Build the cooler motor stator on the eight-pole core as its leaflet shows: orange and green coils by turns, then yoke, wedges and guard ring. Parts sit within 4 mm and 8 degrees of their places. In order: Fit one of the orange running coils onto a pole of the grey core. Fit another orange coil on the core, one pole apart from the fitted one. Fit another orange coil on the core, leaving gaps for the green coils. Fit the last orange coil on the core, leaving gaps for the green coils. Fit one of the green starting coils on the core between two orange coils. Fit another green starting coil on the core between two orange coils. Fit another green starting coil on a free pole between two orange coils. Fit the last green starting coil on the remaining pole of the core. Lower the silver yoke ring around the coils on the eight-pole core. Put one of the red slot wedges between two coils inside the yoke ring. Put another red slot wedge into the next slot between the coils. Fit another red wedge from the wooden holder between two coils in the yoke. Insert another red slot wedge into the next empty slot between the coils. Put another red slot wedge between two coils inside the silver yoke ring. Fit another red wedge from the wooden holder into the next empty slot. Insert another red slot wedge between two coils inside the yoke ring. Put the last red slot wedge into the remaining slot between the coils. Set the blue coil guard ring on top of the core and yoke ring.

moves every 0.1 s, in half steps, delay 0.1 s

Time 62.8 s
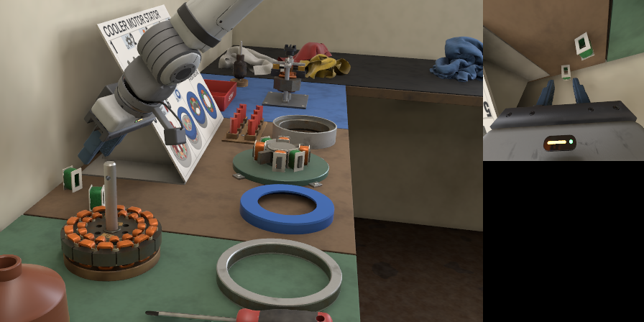C520 R439580467444577530452500412036e544477443

R495522502
hold
hold
hold
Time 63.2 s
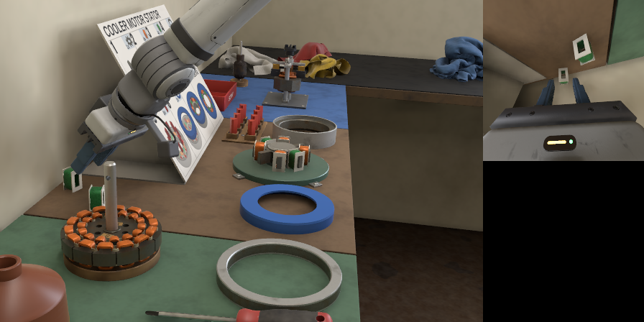C520 R438583467443577530453500412036e543479443

hold
R495508504
R489518508
R483528511
R480530512
